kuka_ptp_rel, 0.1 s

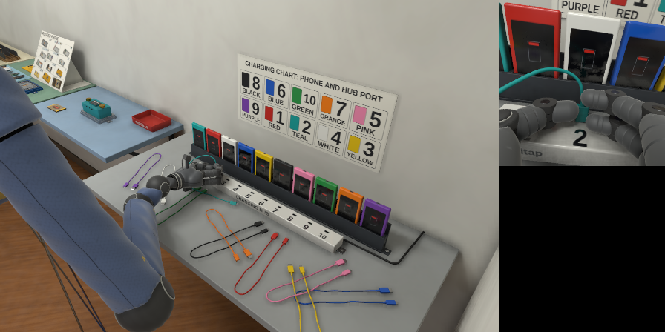R joints 15 27 -68 103 55 -29 105, 739 -31 906, 97 10 -21, 12 -99 7, 4, tips 0 -15 158, 15 8 162, -15 16 161. Torso joints 912. Base. Camera 39 -950 1661, 58 61 -54, 73 -69 1

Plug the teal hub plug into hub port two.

PTP_REL {A1 -0.01, A2 0.06, A3 0.15, A4 0.49, A5 0.05, A6 -0.28, A7 -0.37}
GRIP(0.0)
SET_thumb({thumb_x 0.0, thumb_y -9.0, thumb_z 5.0})
SET_index({index_x 0.0, index_y 11.7, index_z 5.4})
SET_middle({middle_x 0.0, middle_y 8.2, middle_z 4.7})
